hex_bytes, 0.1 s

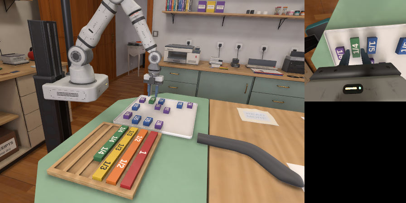R 23 383 1062, -1 100 -1, 96 1 -27, 34. Base. Camera 1295, 2 37 93, 100 -6 0

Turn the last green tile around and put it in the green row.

802804810800800800B18800800800
